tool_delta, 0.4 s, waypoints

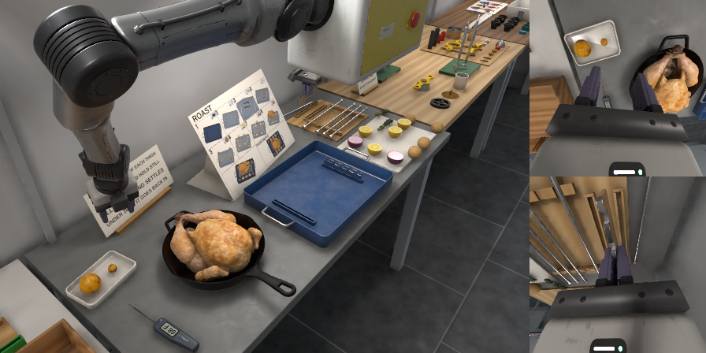R 176 771 1628, 1 100 1, -81 0 58, 5. L -344 646 748, -18 95 25, 82 0 58, 50. Base. Camera 875, 0 60 80, 100 0 0

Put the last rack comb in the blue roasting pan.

R641408494500501458495 L500500500500500500500 B500500500
